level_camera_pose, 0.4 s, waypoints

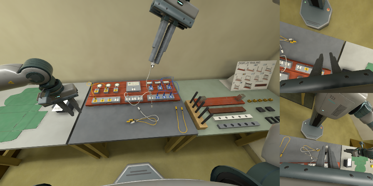R 51 154 308, -33 87 -37, -92 -38 -5, 10. L -348 440 273, 0 100 0, -87 0 -49, 26. Base. Camera 682, 0 73 69, 100 0 0
R513539327467587463408462495010 L413610318500600500413500451026 B500500500

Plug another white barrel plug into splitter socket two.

R513539327467587463408462495000
